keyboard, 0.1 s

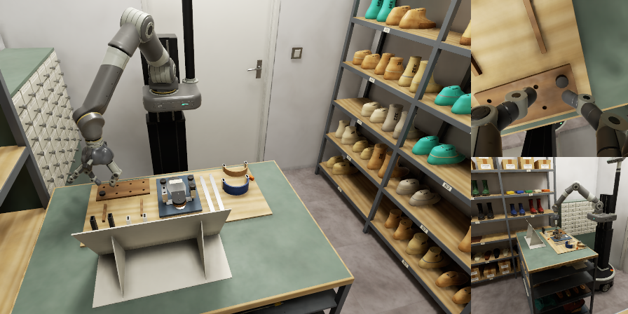R -500 763 958, 0 100 1, -99 0 10, 35, tips 0 -30 176, 30 125 157, 0 28 178, -30 125 157. Base. Camera 858, 2 55 84, 100 -4 0

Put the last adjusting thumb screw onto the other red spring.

> a6 f8 q2
